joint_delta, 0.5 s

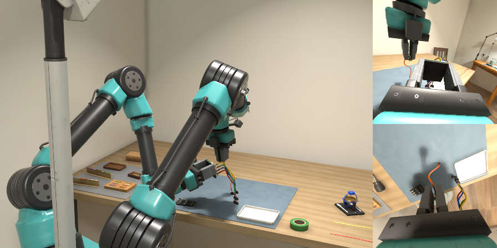R joints -21 49 77 150 -55 31, 671 42 185, 18 -3 -98, 9 -99 5, 9. L joints -4 52 132 154 102 -20, 554 10 182, 86 -41 30, -43 -90 0, 44. Camera -665 -972 739, 72 64 -25, 67 -74 1

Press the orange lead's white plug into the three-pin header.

R501414596417522749491 L500500500500500500490
